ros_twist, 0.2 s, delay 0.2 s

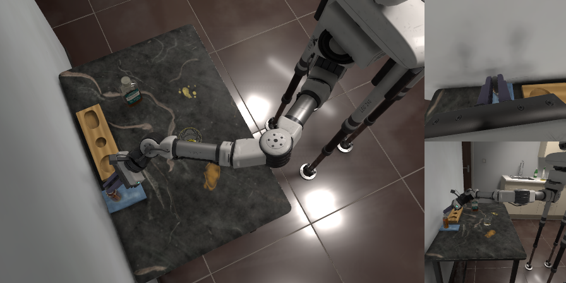R 1034 -74 891, 82 0 -58, 0 -100 0, 12. Base. Camera 926 329 2102, -20 -27 -94, -84 55 2

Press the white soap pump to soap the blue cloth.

twist: {linear: {x: 0.001, y: 0.000, z: 0.000}, angular: {x: 0.00, y: 0.00, z: 0.00}}
gripper: {position: 0.001}
cmd_vel: {linear: {x: 0.000, y: 0.000}, angular: {z: 0.00}}
